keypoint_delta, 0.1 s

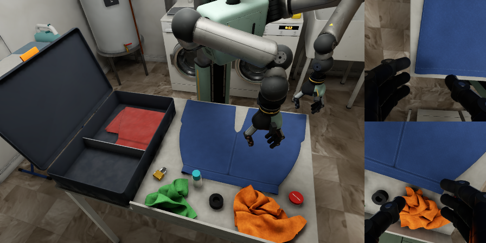R 215 639 521, -1 100 0, 99 1 10, 49, tips 0 -37 145, 23 29 146, 0 29 146, -23 29 146. L 511 766 814, 0 100 1, -95 0 32, 49, tips 0 37 145, 23 -29 147, 0 -29 147, -23 -29 147. Base. Camera 853, -7 70 71, 99 10 0

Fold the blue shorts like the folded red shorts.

R511518487507500503494500494t500507499i500496500m500496500r500496499 L500502500507500497493500502t500493498i500504498m500504498r500504498 B500500500
